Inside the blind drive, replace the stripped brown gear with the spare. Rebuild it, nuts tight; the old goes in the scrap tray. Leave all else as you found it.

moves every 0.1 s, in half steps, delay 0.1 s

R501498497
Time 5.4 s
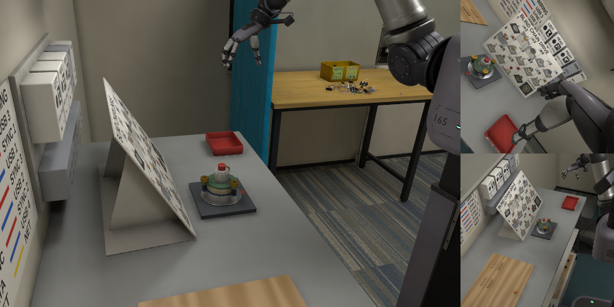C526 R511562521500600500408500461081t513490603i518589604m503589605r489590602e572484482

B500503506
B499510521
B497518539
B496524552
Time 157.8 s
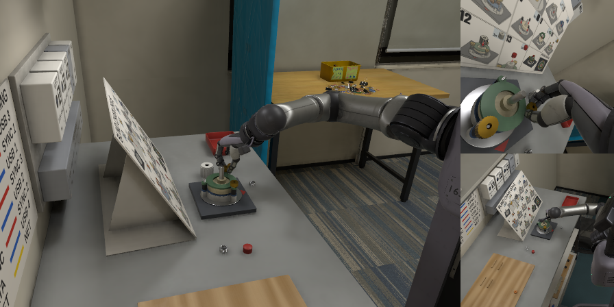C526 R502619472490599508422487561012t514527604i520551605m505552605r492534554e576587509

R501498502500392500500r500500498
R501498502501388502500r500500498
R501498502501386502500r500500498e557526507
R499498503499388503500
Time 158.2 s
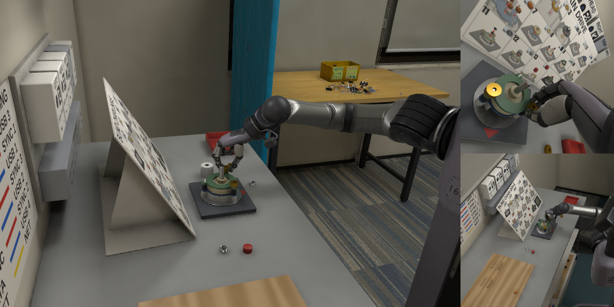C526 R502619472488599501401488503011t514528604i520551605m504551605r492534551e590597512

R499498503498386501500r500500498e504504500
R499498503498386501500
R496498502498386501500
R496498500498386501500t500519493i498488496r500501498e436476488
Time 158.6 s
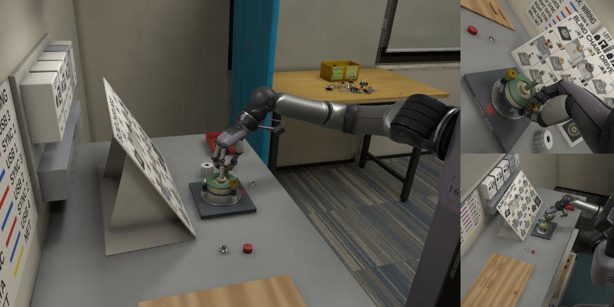C526 R502619473490599493421488441011t514528604i520551605m504551605r492534549e593598512

R497498499498386501500
R496500497500386500500
R496500497500386500500
R496500497499384498500t499520492i499489496m501491496r499501499
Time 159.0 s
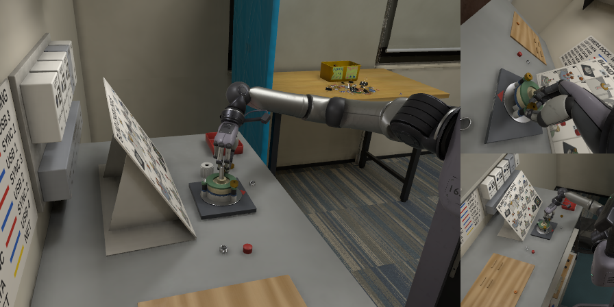C526 R502619473496599488475487404011t514527604i519551605m504551605r492535547e581592510

R497498499501386497500
R497498499502390499500
R497496499502402499500
R498498496500420500500
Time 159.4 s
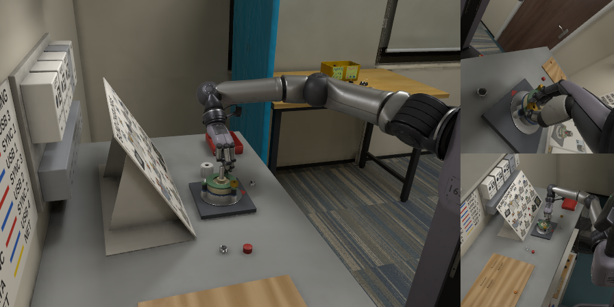C526 R502619473505599488540487409011t513527604i520550605m506552605r491536546e562573501

R498498496500448500500
R500498496
hold
hold
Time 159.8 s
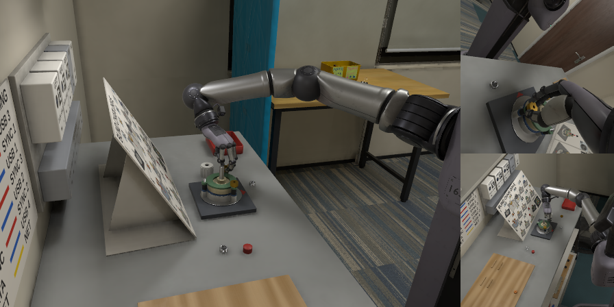C526 R501619473508599489564487425011t513528604i520550605m506552605r491536546e552566490

hold
Rt500510497i499495498m499494498
R500496496502506499500t500501500i500499500m500499500
R501492497502530499500t500499500i500501500m500501500
R502488499502558499500t500498500i500503500m500503500
R504486500501590497500t500497500i500504500m500504500
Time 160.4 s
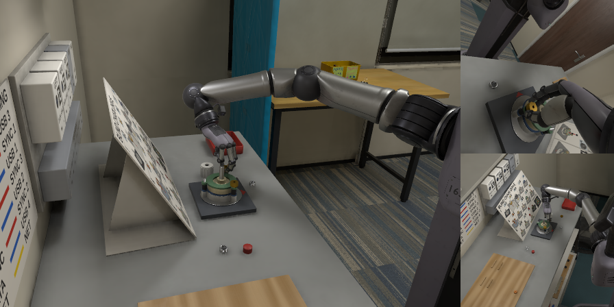C526 R501619473507599490561487422014t513526605i521551606m506553606r491536546e553566491

R507486496499608498500t500494500i500507500m500506500r500499502e604622591
R505490493498620501500t500495500i499506500r501498505
R503492496498626501500i499504500m500502500r501498507
R503494501500630500500i499501500
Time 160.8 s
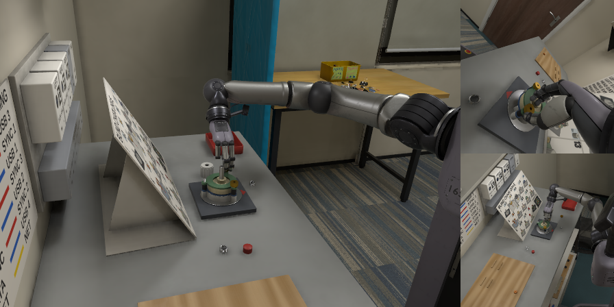C526 R502618472501599488508488401025t513521604i521558606m506558606r491535548e569583506

R502498499500628500500m499502500r500500504e599576522
R504498498500628500500
R504496498498626501500e573534510
R504496496498626501500r500500501
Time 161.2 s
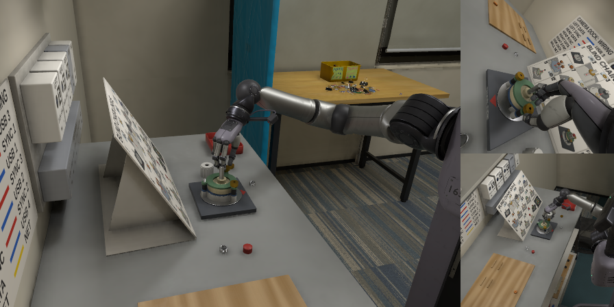C526 R501617473492599491437488423027t513520604i520559606m505559605r492534555e587598510

R502498495498624501500e521506503
R501498493501626502500m500499500
R499498494501626502500
R497502495501628502500
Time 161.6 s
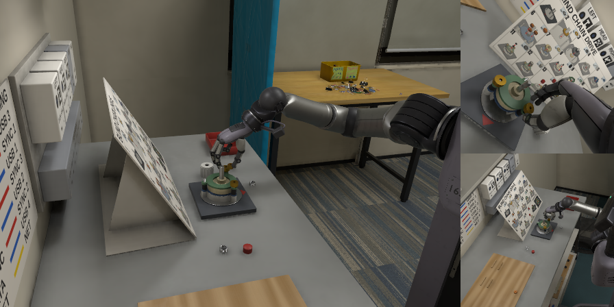C526 R502617473489599498402488486027t513520604i520559606m505559605r492534555e592600511

R498508496501626502500
R498512496501616502500
R497510499503598501500
R498504501503564501500
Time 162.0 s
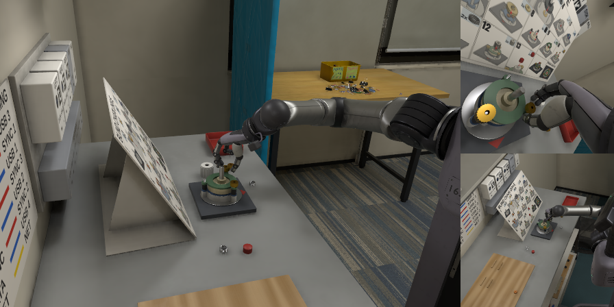C526 R502618472490599506418488556026t513520604i520559606m505558605r492534555e579590509

R500500500503532501500
hold
R502498499500502500500
hold
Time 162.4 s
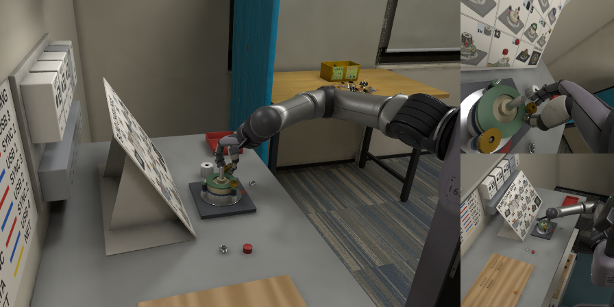C526 R502619472492599510437487577026t513520604i520559606m505558605r492534555e571583507

Rt500504500i500495500m500496500
Rt500505500i500494500m500495500
R501498497500498500500i500494500m500495500
R501498497500496500500t500504500i500493500m500495500
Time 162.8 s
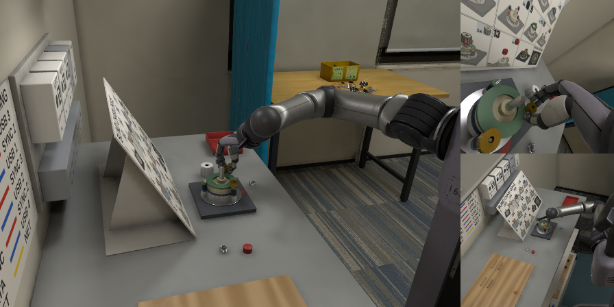C526 R502619472492599510437487577019t513523604i520555606m505555605r492534555e571583507

Rt500504500i500494500m500495500
R502500499500496500500t500504500i500493500m500499500
R502500499500494500500t500507498i499495498m500497498r500500499
R502500499500478500500t501515495i499492496m500493496r500500498
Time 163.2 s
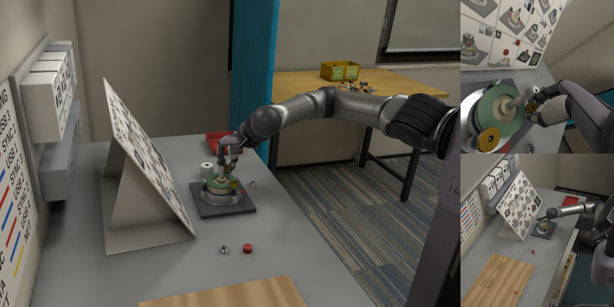C526 R502619472492599510435487575014t513525605i520550607m505552606r492534555e571584507

R502500499500458500500t502521492i498489495m500490495e543548514
R502500499500428500500r500500498
R503498501500406500500t502520492i498489496m499489496r500500498
R503498501500390500500r500500498
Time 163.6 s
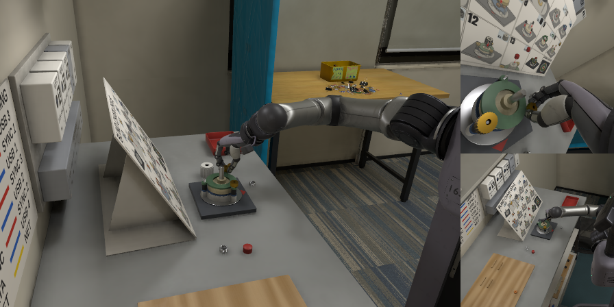C526 R502619472490599507417488554011t513527604i520550605m506552605r492534553e577590509

R503498501501386502500r500500498
R501500502501384502500
R501498502499384503500i497489496m500489495r500500498e536514504
R499498503498384501500
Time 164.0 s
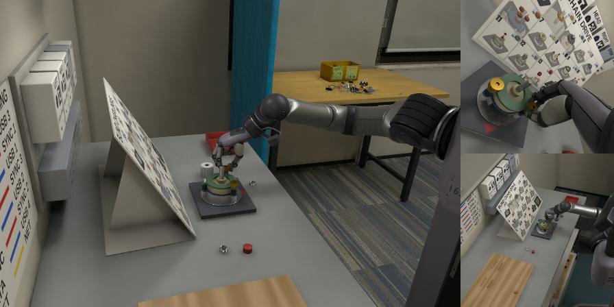C526 R502619472488599499401488489010t513528604i521550605m505552605r492534551e592599512

R499498503498386501500e480498497
R498498501499384503500t501519493r500501498
R498498501499384503500
R497500499500382500500e418460484
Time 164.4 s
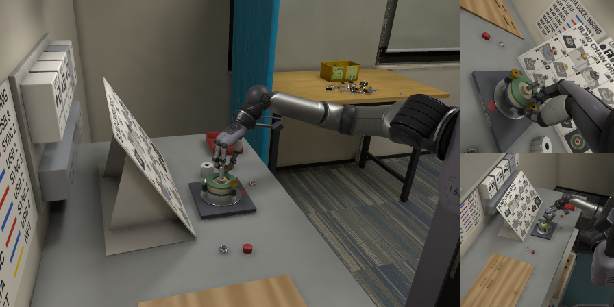C526 R502619473492599491430488430011t514528604i520550606m506551605r492534549e591598511

R497500499500384500500
R498500496500382500500r500501499
R498500496500382500500
R499498498502384499500
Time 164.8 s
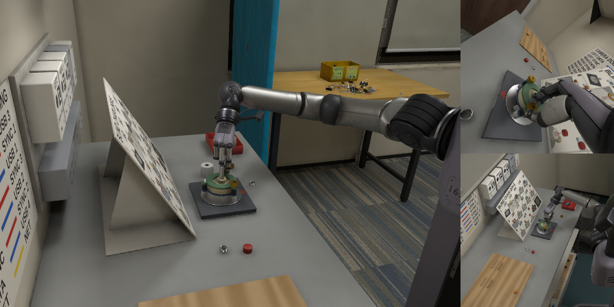C526 R502619473499599486491486401011t514527604i520549605m506551605r492535548e576590508

R498498501503388501500
R497498499503400501500
R499498498502418499500
R499498498502446499500
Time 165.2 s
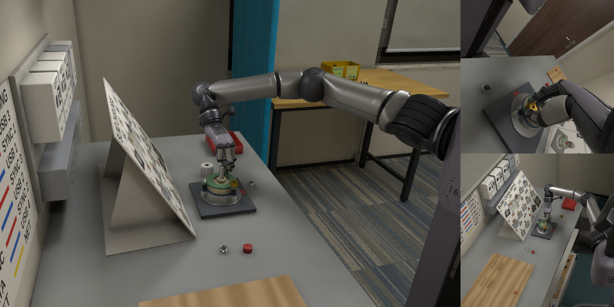C526 R501619473506599489552487416011t514527604i520550606m506551605r492536547e558569496

R501498497
hold
Rt499520492
hold
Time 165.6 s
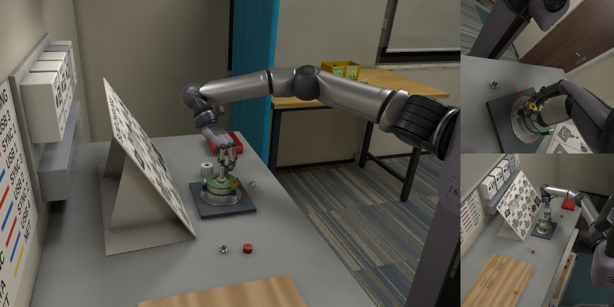C526 R501619473508599490566487426011t514527604i520550606m506551605r492536547e552566489

Rt499515495i498491497m499493497
Rt500505499i499497499m500497499
R501498497502506499500t500499500i500501500m500501500
R502494499502526499500t500498500i500502500m500502500
R503490501502552499500t500497500i500503500m500503500
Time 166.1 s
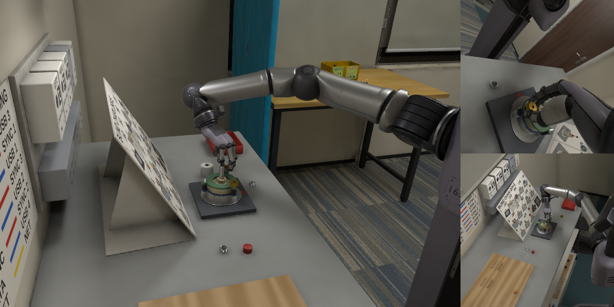C526 R501619473508599490564487424014t515526605i520552606m506552606r492536547e552566489

R505486502502580499500t500496500i500504500m500504500
R508486498499598498500t499495500i499507499m500506500r500499504e594610592
R506490495498608501500
R503494496498612501500t498498500i500503500r500499505
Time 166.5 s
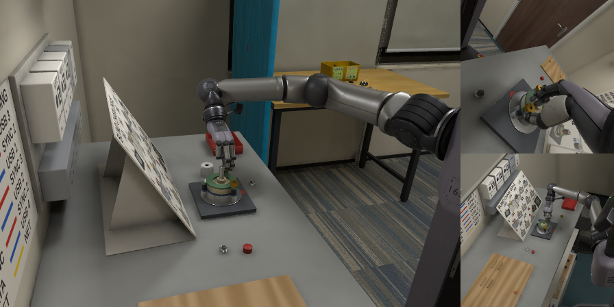C526 R502617473503599488523488404024t514521605i520558606m506558606r492535549e563574501

R502494499500614500500r500499504
R502496499500614500500i500499500m499501500r500499504
R504498498500614500500e587566516
R504498498498612501500
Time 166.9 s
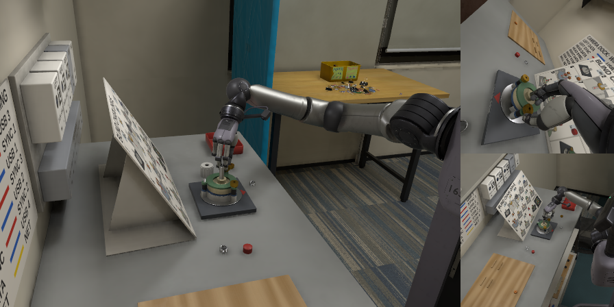C526 R501617473495599489458488410027t513520605i520559606m505559605r492534554e579595508

R504498498498602501500e560534508
R503496496498586501500
R503498496498556501500
R500498496
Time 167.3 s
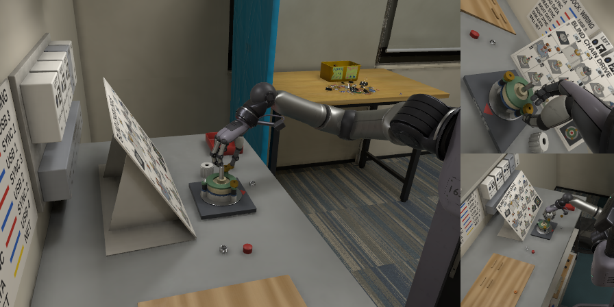C526 R502617473489599493415487449027t513520605i520559605m505559605r492534555e591602510

hold
hold
hold
R502500499502530499500
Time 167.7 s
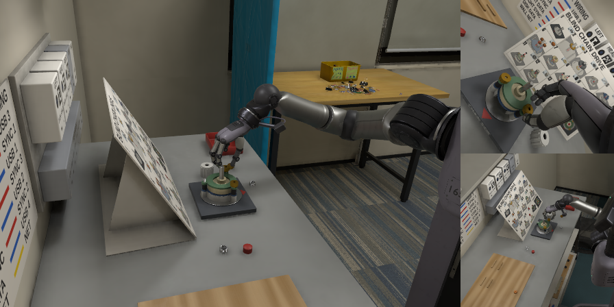C526 R502617473488599494412487455027t513520605i520559605m505559605r492534555e592602510

R501500497502562499500e504500500
R503500496502596499500
R502498495500614500500
R499502494498626501500e439466495
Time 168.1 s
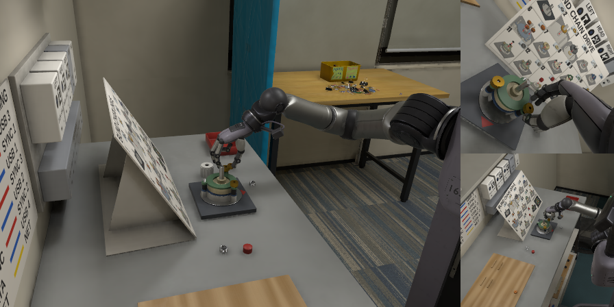C526 R502617473488599499401488490027t513520605i520559605m505559605r492534555e592601511

R497506495499628503500
R497510495501618502500
R498510496504600503500
R499506498503566501500
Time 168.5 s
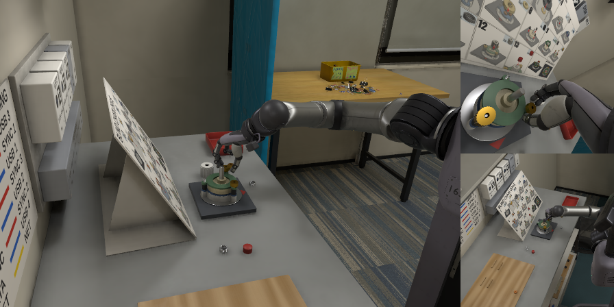C526 R502619472490599507420488559027t513520605i520559605m505559605r492534555e580594509

hold
R502498499500510500500
hold
R502498499
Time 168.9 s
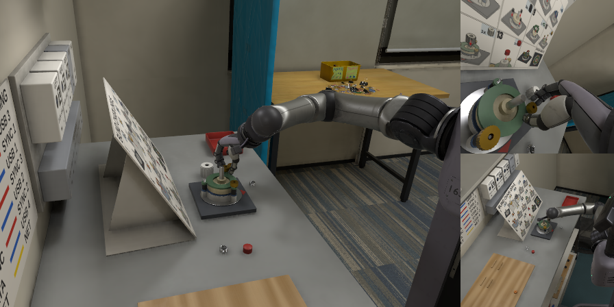C526 R502619472492599510434487574027t513520605i520559605m505559605r492534555e572586507

Rt500505500i500496500m500496500
R502498499500498500500t500506500i500495500m500495500
Ri500495500m500495500
R502498499500496500500t500505500i500495500m500495500
Rt500505500i500495500m500495500
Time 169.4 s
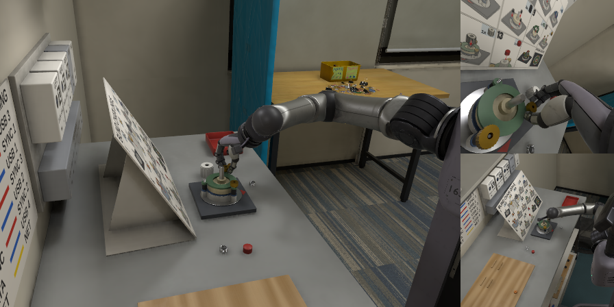C526 R502619472492599509434487574017t513525605i520554605m505554605r492534555e572586507

R499498498500496500500t500500499i500494500m500495500
R499500498500494500500t500506498i500497499m500498499
R502500499501478502500t501514495i499494497m500495497r500500498
R502500499500458500500t502522492i498492496m500492495
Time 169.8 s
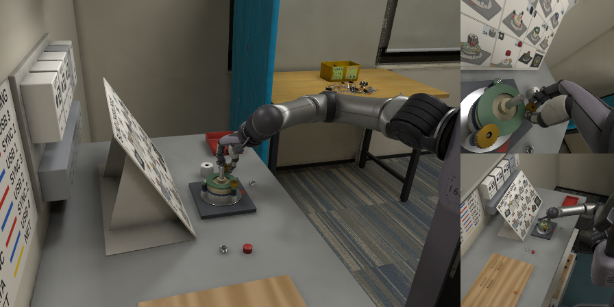C526 R502619473491599509432487572014t513525605i520551606m505551606r492534555e573587507

R502498499500430500500t502522492i498491497r500500497
R500498500500408500500i498490496m500491496
R501498502501394502500r500500498e590564513
R501498502499388503500r500500498
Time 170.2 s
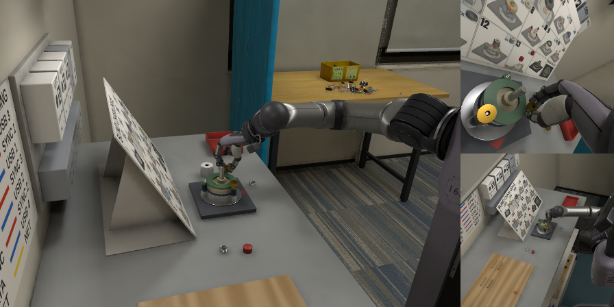C526 R502619472489599505411488544012t513527604i520552605m505551605r492534552e582595510

R501498502501386502500r500500498
R501498502499386503500e530512502
R499498503498388501500i499491497r500500498
R498498501498388501500e478494496
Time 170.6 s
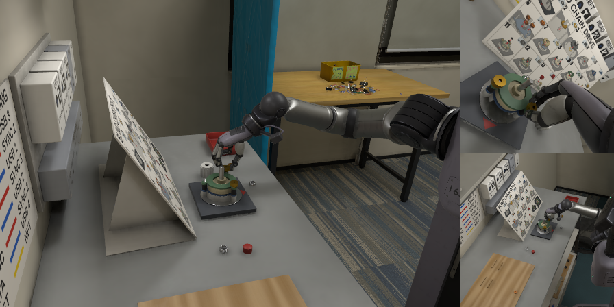C526 R502619473488599497403488479011t513527604i520551605m505551605r492534550e593601511

R498498501501386502500
R497498499501386502500r500501499
R497498499498386501500e421458486
R498498496498386501500
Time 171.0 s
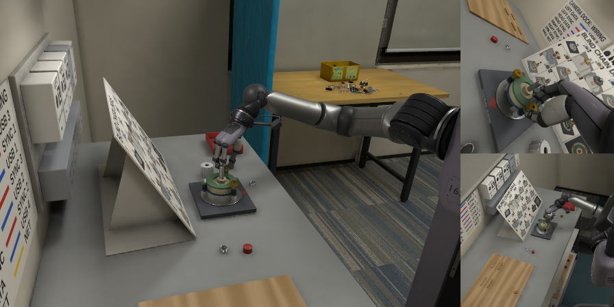C526 R502619473493599490437488423011t513527604i520550605m506552605r492534548e587598510

R498500496498386501500
R498500496500386500500i498492497r500501499
R499498498500386500500
R498496501501390502500
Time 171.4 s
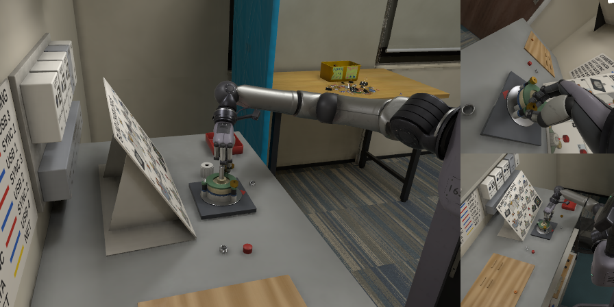C526 R502619473501599487500487401011t513527604i520550605m506551605r492535548e571586506

R497496499501404502500
R498498496501420502500
R500496496500448500500
Rt502514496i499494499m499493497r500501499
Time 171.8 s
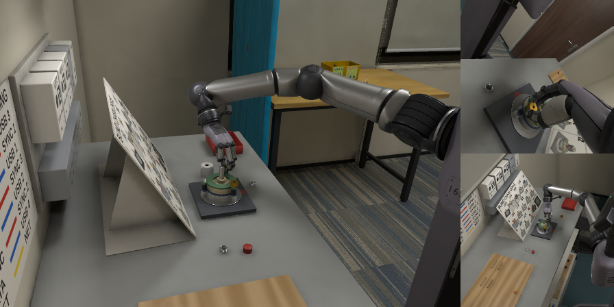C526 R501619473508599490555487418011t513528604i520551605m506552605r492536547e555566492

R503492496
R503492496i499494498
Rt501514495
hold
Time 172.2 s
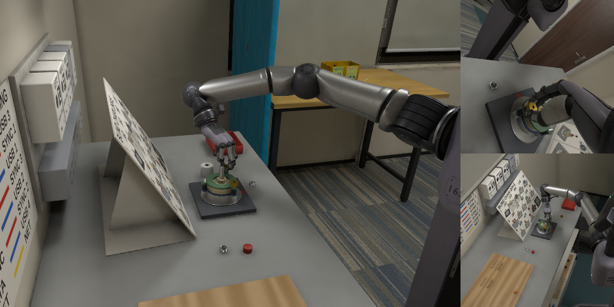C526 R501618473509599490564487425012t513527605i520551605m505552605r492537546e552564489

hold
hold
hold
Re503514505
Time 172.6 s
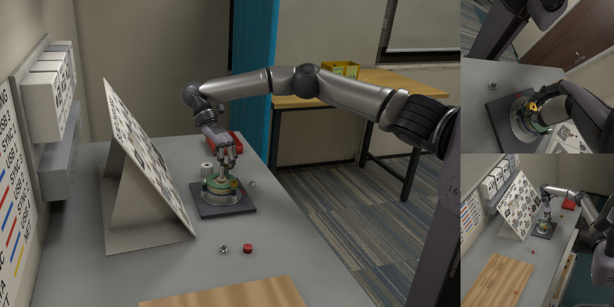C526 R501618473509599490564487425012t513527604i520551605m505552605r492537546e552564489

hold
Rt501516495m500493497e503526510
Rt501518493i498493497m500492496
Rt501516495i499494498m500493497e504520507
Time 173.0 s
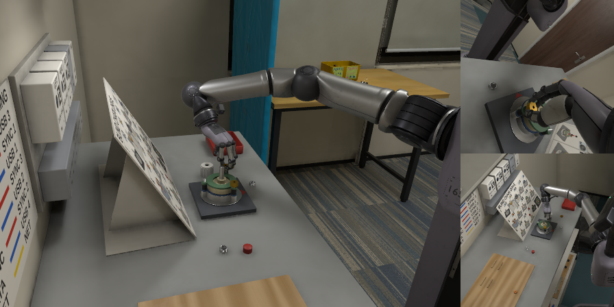C526 R501618473509599490564487425012t513527604i520551605m505552605r492537546e552567490

Rt501518494i499493498m500492497e503518505
Rt501516494m500493497
Rt501518493m500492496
Rt501519493i498492497m499491496
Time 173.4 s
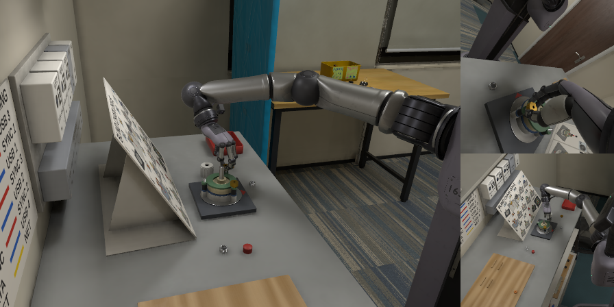C526 R501618473509599490564487425012t513527604i520551605m505552605r492537546e553570491

Rt501514495i498494498m499493497
Rt501516495m500492497
Rt501518493i499492497m500491496
Rt501514495i499494498m500493497
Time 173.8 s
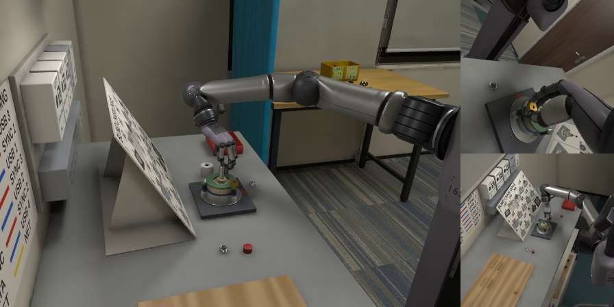C526 R501618473509599491564487425012t513527604i520551605m505552605r492537546e553570491

R502490499
R502478499
R502472499500508500500
R502474499500520500500
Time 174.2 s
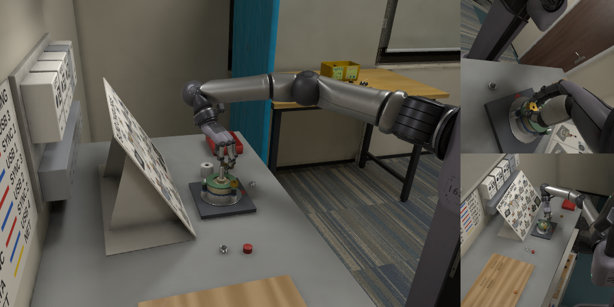C526 R501617473509599490564487425012t513527604i520551605m505552605r492537546e553570491

R504476503500538500500
R505474506500554500500
R510472515500570500500
R515472526498582501500
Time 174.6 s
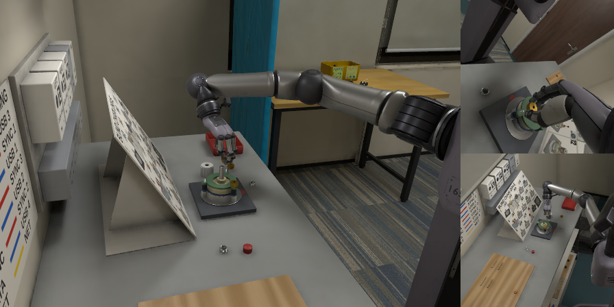C526 R501613473507599489549487414012t513527604i520551605m505552605r492537546e557570496

R524478542498590501500
R530486559498596501500t500515495e611576565
R534494568500596500500t500517494i499493498m500492496e614570552
R535500574500596500500t501519493i499492497m500491496e615560540
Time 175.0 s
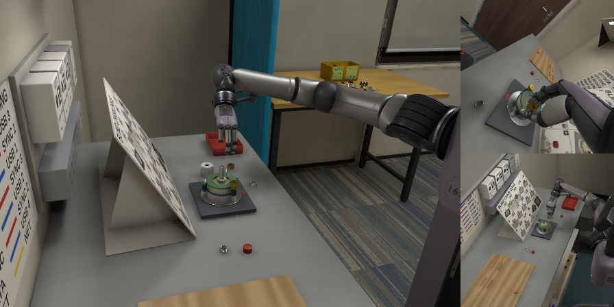C526 R504609480500599487501487401012t513527604i520551605m505552605r492537546e573582508

R532506567500590500500t502520492i499491497m500490495e607556526
R528518555500584500500
R521540541500574500500
R514564529500564500500
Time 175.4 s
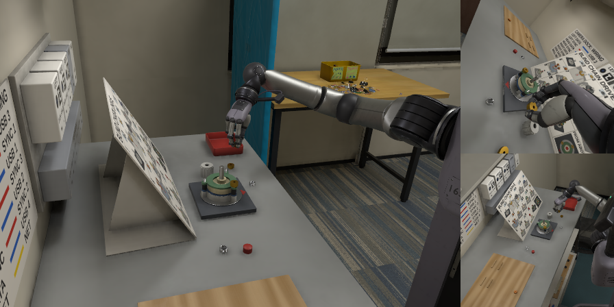C526 R510610492493599489448487415011t512528604i520550605m505552605r492537546e592591514

R510584515500554500500
R505590506500546500500t502518493i498492497
R503582501500536500500e539524493
R501566497500526500500t502519493m499489495e526522494
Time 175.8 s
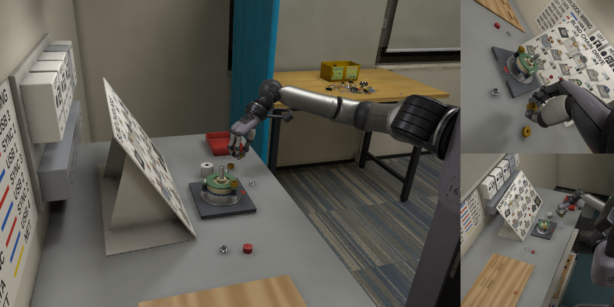C526 R511623496490599492422487439011t512528604i520551605m506552605r492537546e605596514

R501548497500516500500m499490495
R501534497t501513496i499495499m499492497
R501522497i499495498
hold
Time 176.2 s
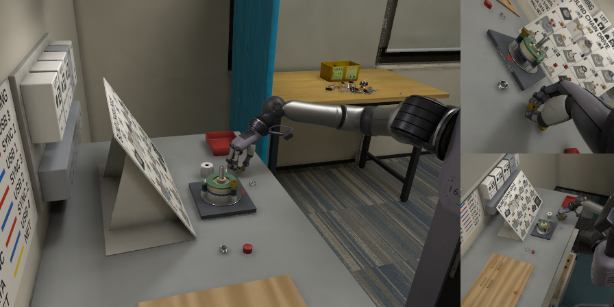C526 R512633496489599493415487449011t512527604i520551605m505552605r492537546e609599513

Ri499494498
hold
hold
Rt501509497i499496499m500495498
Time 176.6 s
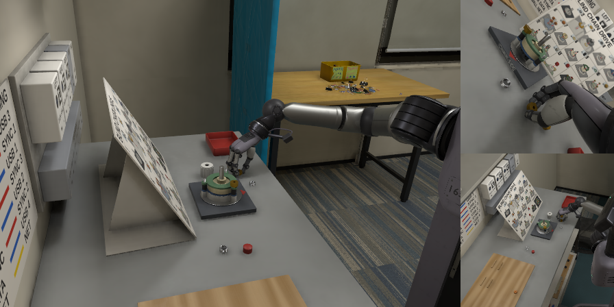C526 R512634496489599493415487449012t512527604i520551605m504552605r492537546e609599513

Rt500502500i500499500m500499500
Rt500499500i500501500m500501500
Rt500498500i500502500m500502500
R500500500t500497500i500504500m500503500
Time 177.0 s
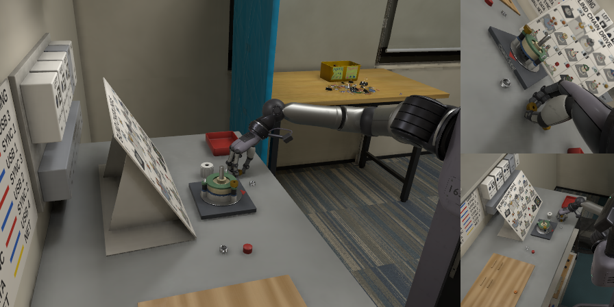C526 R512634496489599493415487449014t512526605i520552605m504553605r492537546e609599513

R500498500t500494500i500506500m500505500r500500501
R500488500t500491500i500507500m500507500r500499504
R499476498t500491500i500505500m501505500
R501460497500502500500t500496500r500499504
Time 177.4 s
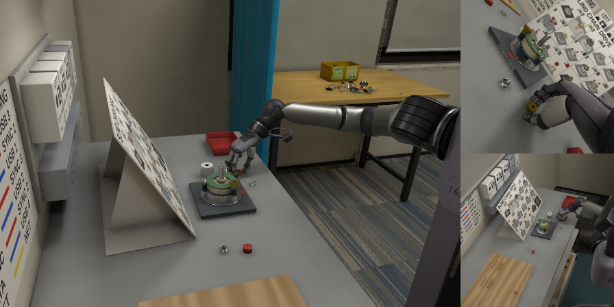C526 R512634496489599493415487449025t512521604i520558605m504558605r492536547e609599513

R500446496500504500500t501500500r500499504
R501426497500514500500t500501500r500499504e498484505
R499410494500526500500t500501500r500499504e498482505
R499402485500538500500t500501500
